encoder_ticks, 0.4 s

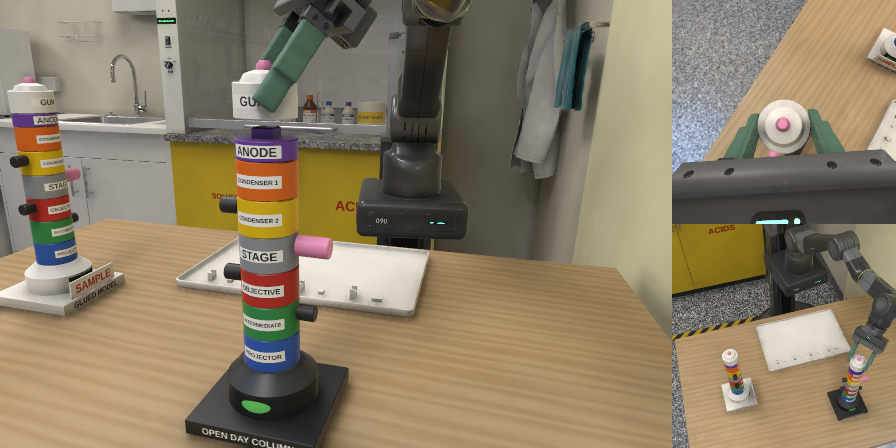R joints 1 65 16 -31 83 63, 845 -184 319, 24 -52 -82, -90 -43 0, 54. Torso joints 480. Base. Camera 1275 -80 331, -95 -8 -28, -9 100 1
2059,2792,2230,1691,2988,2768,54,480,0,0,2048

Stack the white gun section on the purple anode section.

2059,2790,2238,1690,2982,2772,44,480,0,0,2048
